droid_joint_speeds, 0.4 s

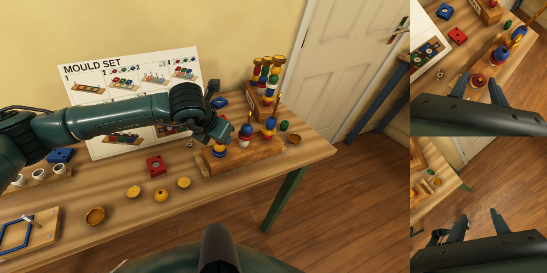R joints 114 83 -87 89 -89 102 6, 423 -522 301, 25 0 -97, 0 -100 0, 51. L joints 73 25 -79 107 -128 73 47, 496 -16 128, 46 -33 -83, -57 -82 1, 45. Torso joints 420. Base. Camera 111 4 502, 71 4 -70, 5 -100 0

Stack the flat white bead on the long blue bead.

[0.00, 0.00, 0.00, 0.00, 0.00, 0.00, 0.00, 0.53, 0.10, 0.23, 0.13, 0.34, 0.18, 0.17, 0.04, 0.48, 0.000, 0.000, 0.000, 0.000]
